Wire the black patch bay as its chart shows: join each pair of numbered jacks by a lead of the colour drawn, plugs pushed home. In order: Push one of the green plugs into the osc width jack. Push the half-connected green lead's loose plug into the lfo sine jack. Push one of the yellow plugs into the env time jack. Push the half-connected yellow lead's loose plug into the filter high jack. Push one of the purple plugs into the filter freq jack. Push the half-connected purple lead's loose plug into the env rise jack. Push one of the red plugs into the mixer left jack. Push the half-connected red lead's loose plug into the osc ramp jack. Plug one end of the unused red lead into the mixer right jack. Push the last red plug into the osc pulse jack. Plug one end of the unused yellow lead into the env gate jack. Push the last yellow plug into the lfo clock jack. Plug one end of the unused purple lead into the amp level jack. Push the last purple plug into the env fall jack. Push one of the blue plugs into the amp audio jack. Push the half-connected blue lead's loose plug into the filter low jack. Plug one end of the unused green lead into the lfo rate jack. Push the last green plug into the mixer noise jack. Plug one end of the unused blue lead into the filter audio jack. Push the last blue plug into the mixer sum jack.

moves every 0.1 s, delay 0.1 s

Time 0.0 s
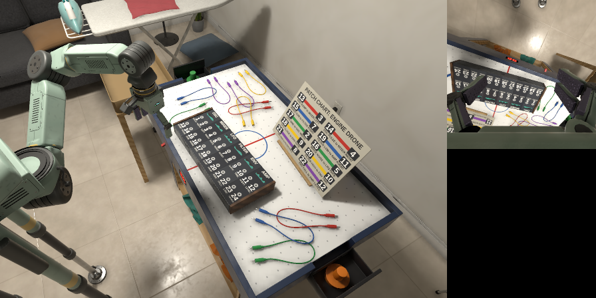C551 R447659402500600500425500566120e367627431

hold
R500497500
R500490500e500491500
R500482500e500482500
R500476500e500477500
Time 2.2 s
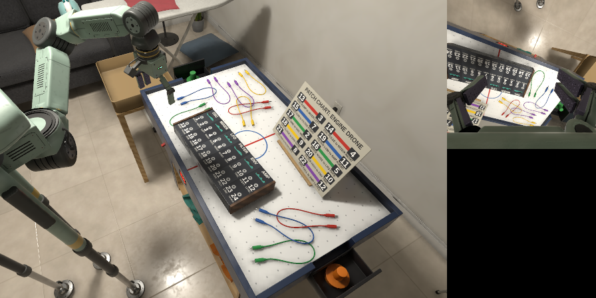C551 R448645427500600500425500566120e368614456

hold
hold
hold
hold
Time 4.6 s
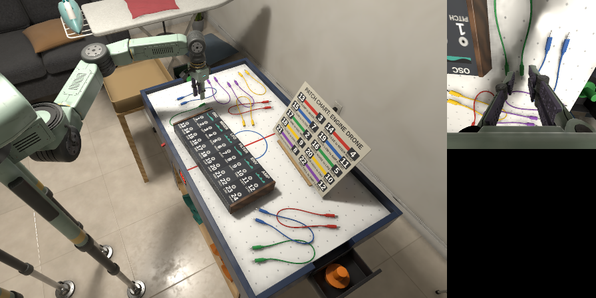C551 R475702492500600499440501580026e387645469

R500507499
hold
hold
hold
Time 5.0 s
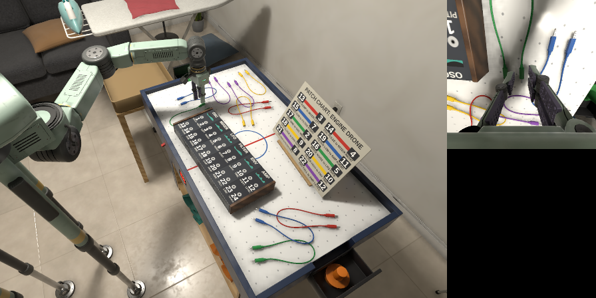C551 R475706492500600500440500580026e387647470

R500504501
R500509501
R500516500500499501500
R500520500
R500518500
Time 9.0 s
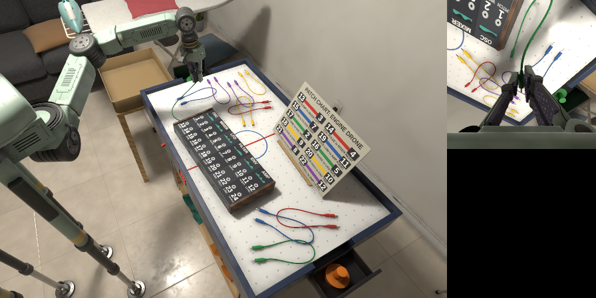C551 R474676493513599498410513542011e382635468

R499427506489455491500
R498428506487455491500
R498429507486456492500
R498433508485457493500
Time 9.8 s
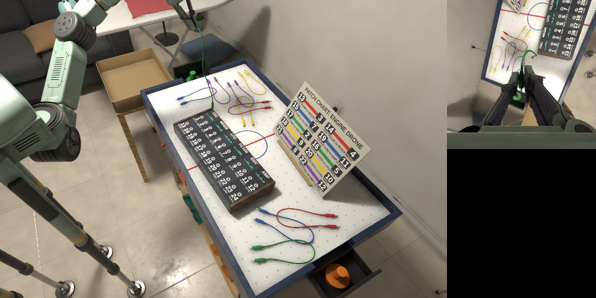C551 R472624499539592493436521426011e383612460

R498523510490479499500
R499538503492484499500
R503547491494489498500
R506550479495492496500
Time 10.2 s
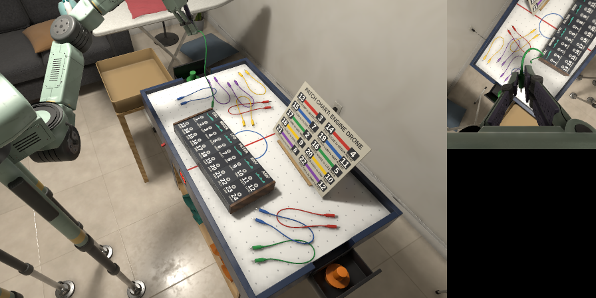C551 R471634502543590492460511409011e378616462

R510548466496494494500
R513543456496496492500e466521504
R516540446495496490500
R518538440494496489500
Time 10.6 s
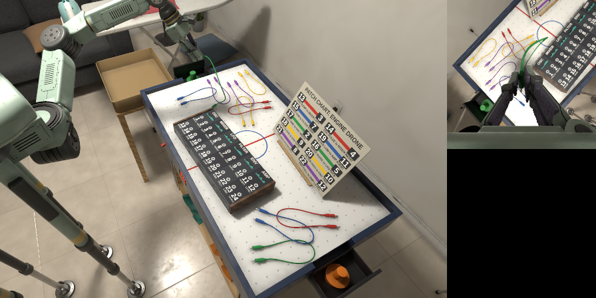C551 R476653487552585491469509405011e364626465

R518536441494497489500
R517538446494497488500
R515543455494497487500
R514548462493497486500
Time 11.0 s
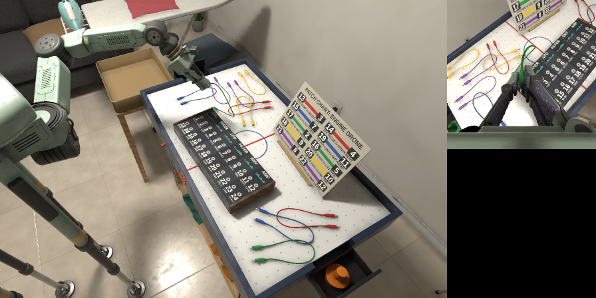C551 R484669463566574488476506403011e355634465

R511547473494497488500
R508546482495498489500
R505539491496498491500
R504533496497499494500
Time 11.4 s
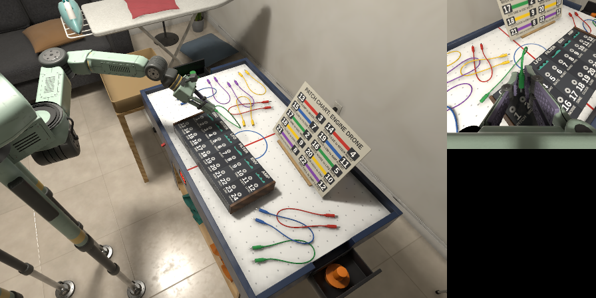C551 R488688453578561485480502402011e350648466

R502522499499500497500
R501514501500500499500
R500506501
hold
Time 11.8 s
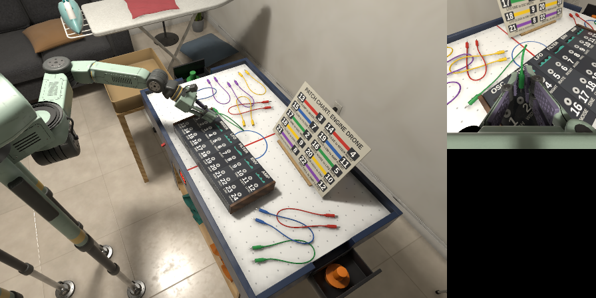C551 R489696452581557485481501402011e349656466

hold
R500504501
R499508502499500500500
R494506502
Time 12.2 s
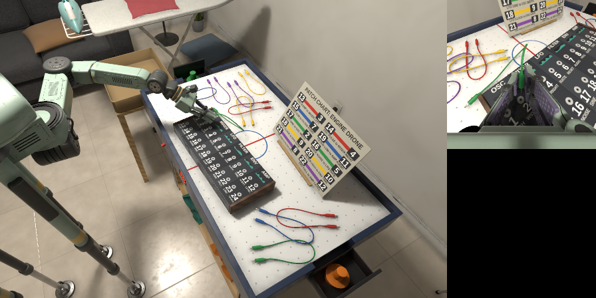C551 R489698453580557485481501402011e349656466

R490502502
R491502502
R496505501
R497506501
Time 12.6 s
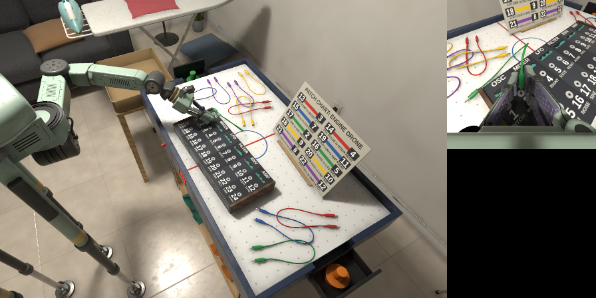C551 R486699454581557484481500402011e346658465

R496505501500500501504
R496505501501500507500
R495504501502500514500
R494504501503499518500
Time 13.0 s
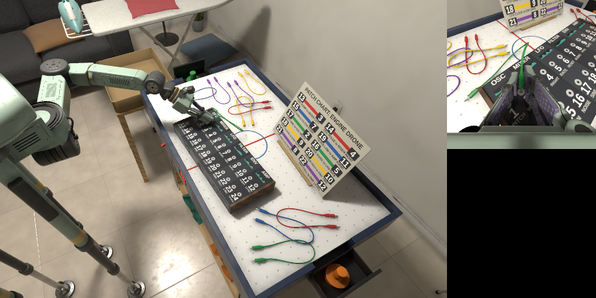C551 R485700454579560485481500402011e346658465

R494503501504499519500
R494502501504500519500
R494502501503500519500
R495502501503499518500
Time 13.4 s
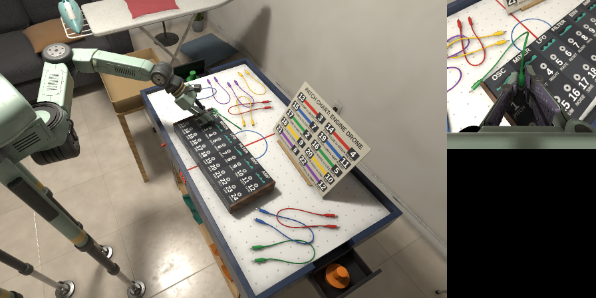C551 R484699454562577488481500402011e355644467

R496502501503499517500
R497502501503500517500
R497501500503500516500
R498501500503500511500
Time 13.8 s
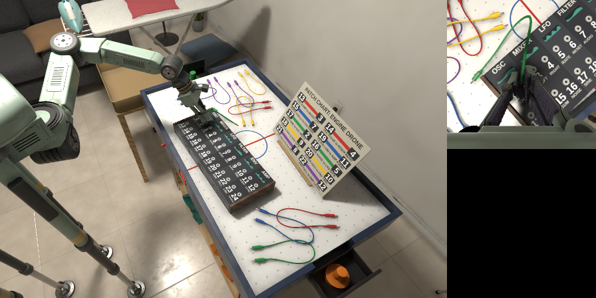C551 R483699454543590491481500402011e366633467

hold
R498501500500500502500
hold
hold
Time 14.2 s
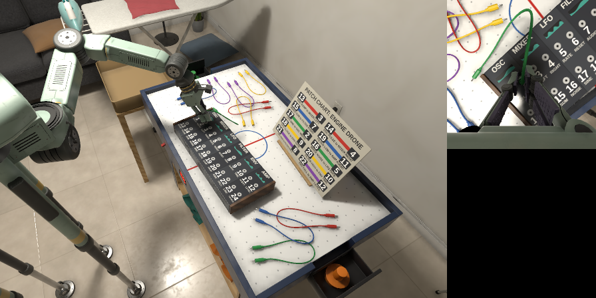C551 R483699454538592493481500402011e371630467

hold
hold
R498503500500500501490
R499505500
R499508500
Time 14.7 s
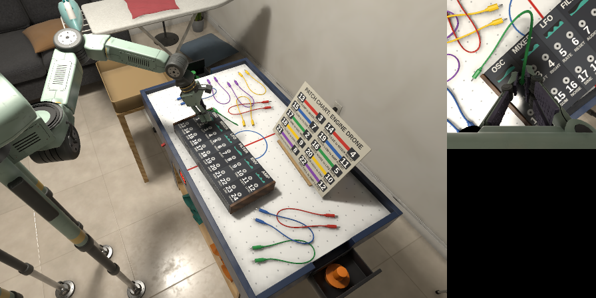C551 R483699454538592493481500402011e371630467

R499510500
R499510500
R499513500
R499515500
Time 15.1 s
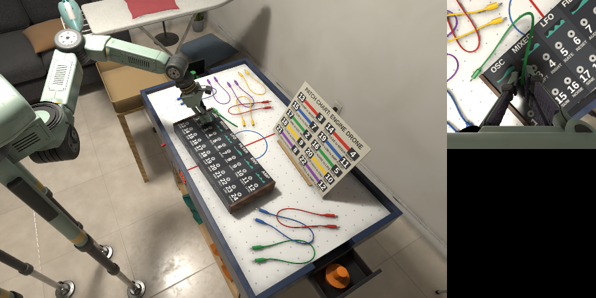C551 R483700454538592493481500402011e371630467

R499516500
hold
hold
R499507500
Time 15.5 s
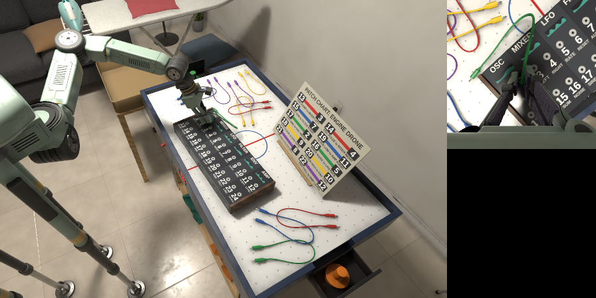C551 R483701454538592493481501402010e371631467

R499502500500500502510
R499501500500500501509
hold
hold
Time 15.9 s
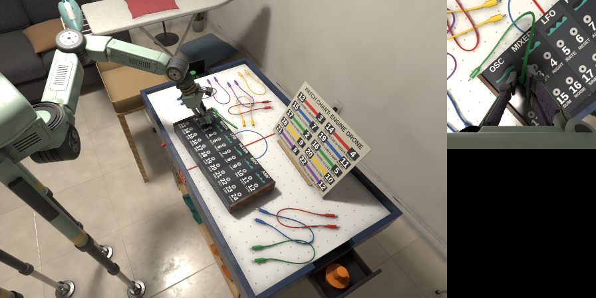C551 R483702454537593493481500402019e371631467

hold
R500500500
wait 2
R498496500
R496491501
R494481501500500501500
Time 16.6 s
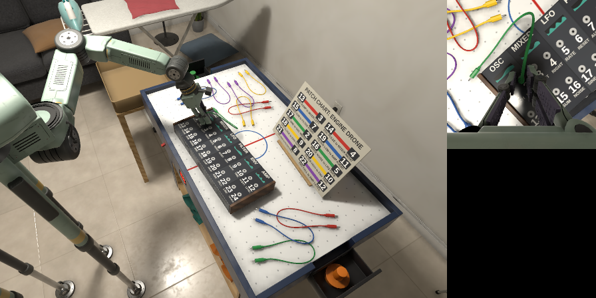C551 R483701454537593493481500402020e371630467

R494471501500501501500
R494458501500503501500
R495447502500504502500e498493497
R498439502501506504500e507493498
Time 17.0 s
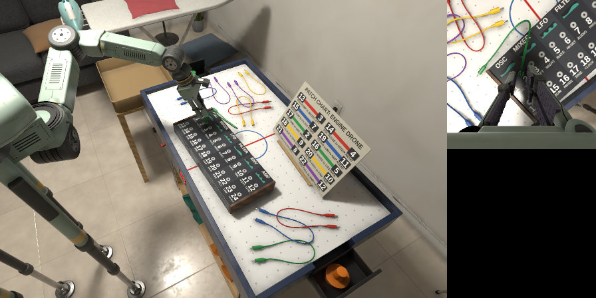C551 R480689455536593493479500402020e368626465

R502435504501510505500e519499501
R507442514502515507500e532496500
R511456526501520510500
R516474537500526512500
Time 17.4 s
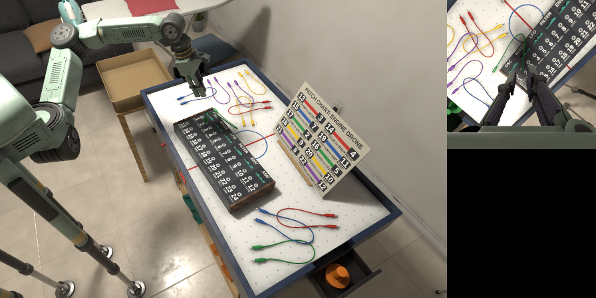C551 R480664457529595490466500406020e374624465

R518491543499530513500
R519511545499530512500e566505488
R518528540498527510500
R514545530498521508500
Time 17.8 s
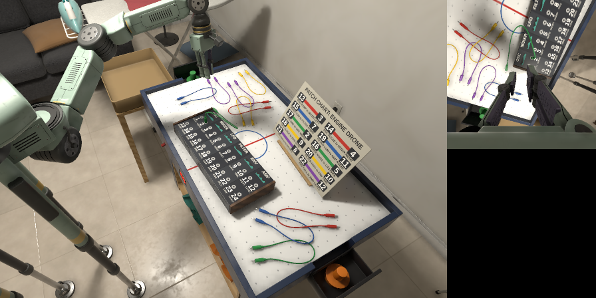C551 R487659474507598481433490426020e399624462

R511561519498515506500
R508569512499510504500
R507569508500507502500
R506559505500505501500
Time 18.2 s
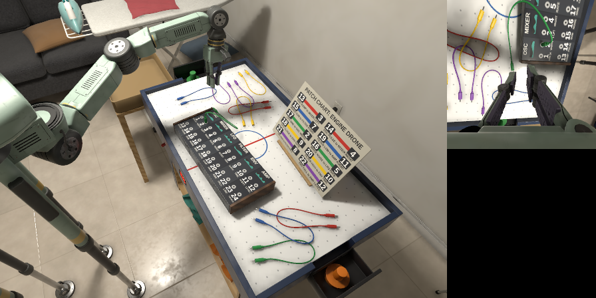C551 R492681483493597477419481445020e415636460

R505549504500503501500
R503534503
R501521502
R501510501
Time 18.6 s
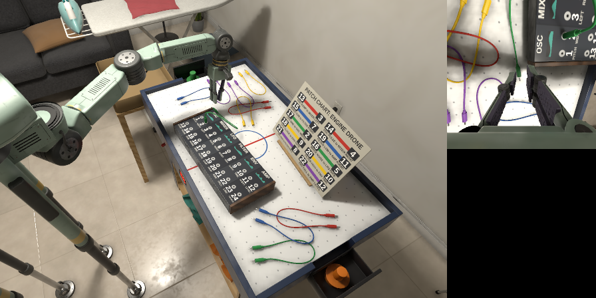C551 R494702485490597476417479449020e418646460

hold
R500500500500501500500
hold
hold
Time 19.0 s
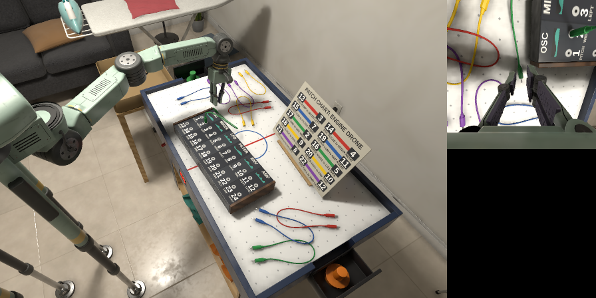C551 R494704485490597477417479449020e418647460

R501507498
R501514497
R500521495500499500500
R499522495
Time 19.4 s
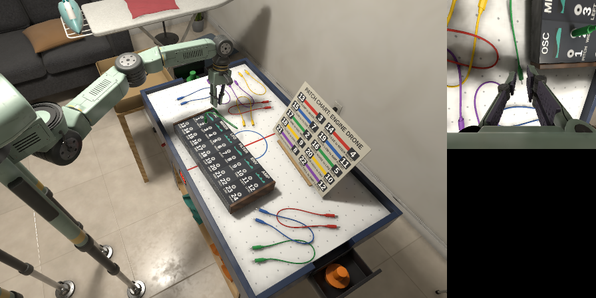C551 R494707484490597477416479449020e418649460

R499519496
R499513497
hold
R500502499
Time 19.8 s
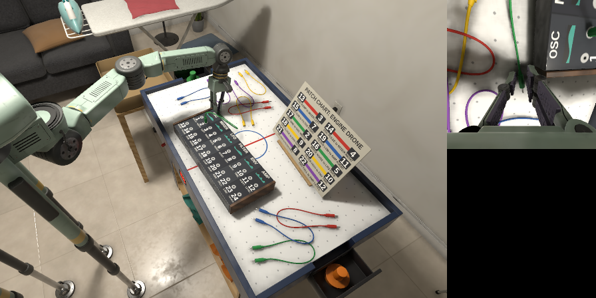C551 R493714483490597477417479449020e416652462

R500500500
R500500500500500500488
hold
hold
hold
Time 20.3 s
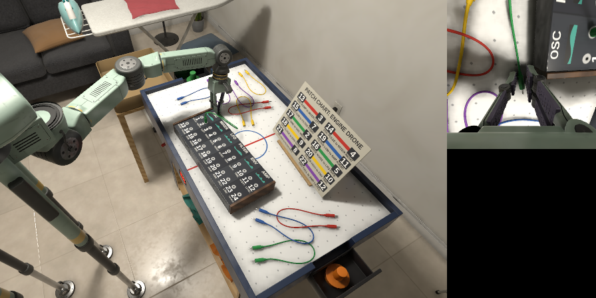C551 R493715483490597477417479449015e416652462

hold
hold
R500500500500500500497
hold
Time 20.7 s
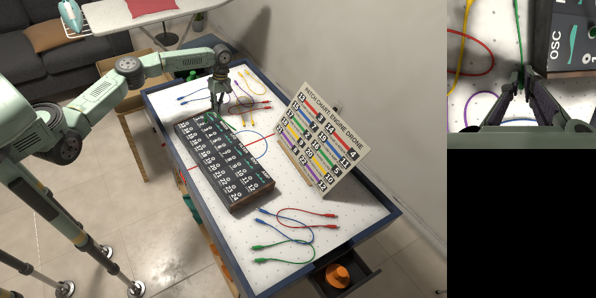C551 R493715483490597477417479449010e416652462

hold
hold
hold
R500500500500500500510
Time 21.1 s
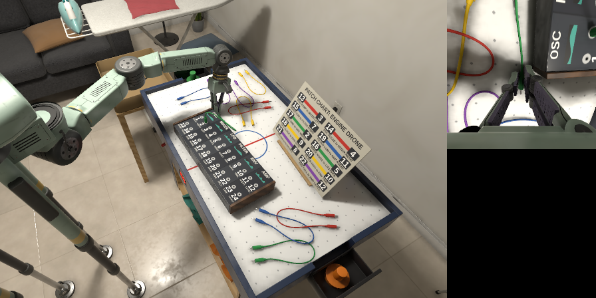C551 R493715483490597477417479449010e416652462

hold
hold
hold
R500497501
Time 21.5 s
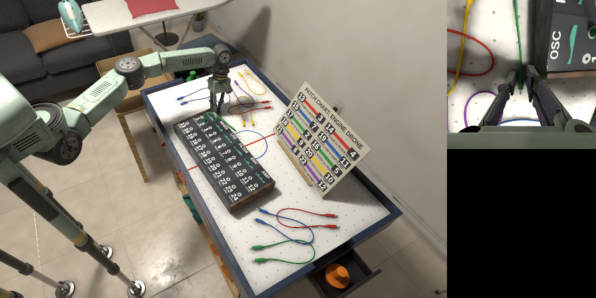C551 R493715483490597477417479449020e416652462

R501493502
R502486503
R502478504
R502477505
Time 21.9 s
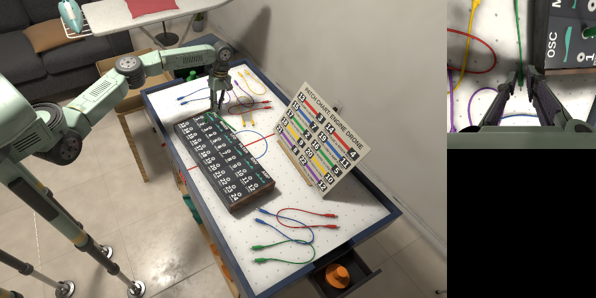C551 R494711483490597477417479449020e417651461

R502481505
R501489503
hold
R500499500
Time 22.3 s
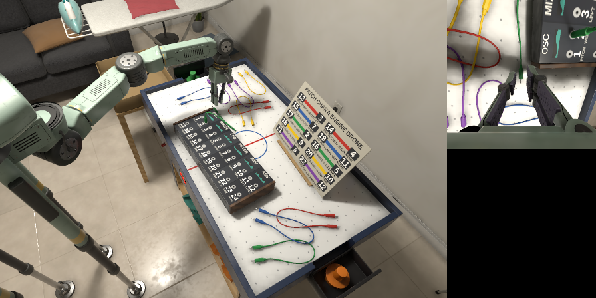C551 R494704485490597477417479449020e419647460

hold
hold
R500508498506500500500
R499515495512499499500
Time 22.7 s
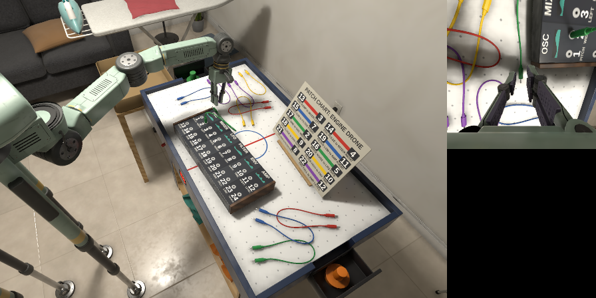C551 R495704485490597478417480448020e419647460

R498522493513499499500
R498523495510499499500
R499520497506499499500
R499515499
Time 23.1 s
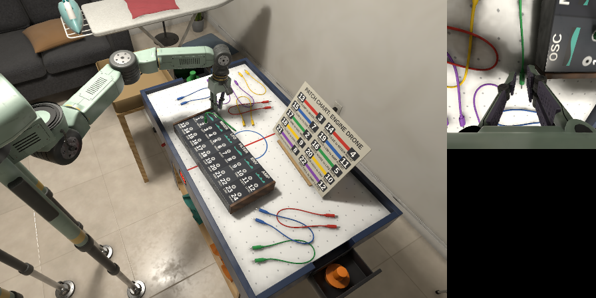C551 R494713483492599494417489445020e412647463

R499507500
hold
hold
R500499499500500500487
hold
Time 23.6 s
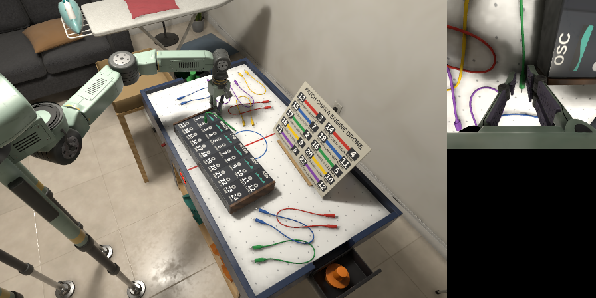C551 R494716483492600495417490444020e411649464

R500500500
hold
hold
hold
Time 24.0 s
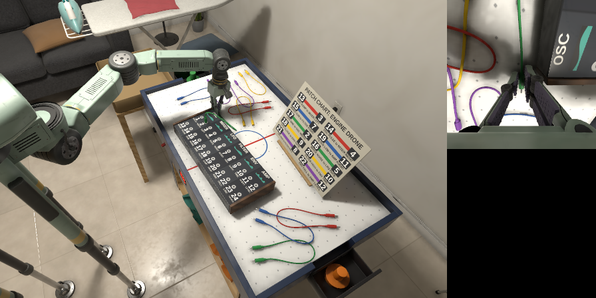C551 R494715483492600495418490444011e411649464

hold
hold
R500493500
R500483500
R500468500499499498500
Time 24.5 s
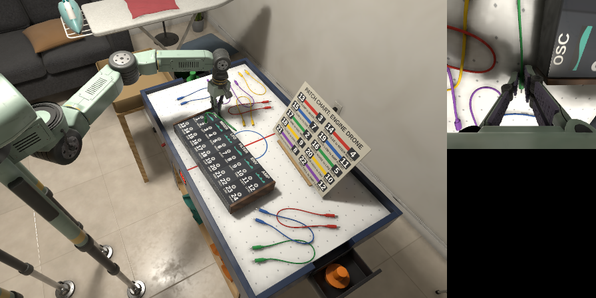C551 R494715483492600495418490444011e411648464

R499456500498498495500
R499443501496496491500
R498435501494494488500
R498430500493493484500
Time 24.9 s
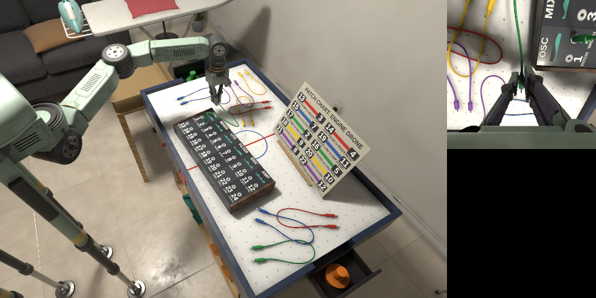C551 R494698483499600492419495442011e407641464

R498432499492493483500
R497436497491492483500
R497446491491493485500
R497460480492493487500
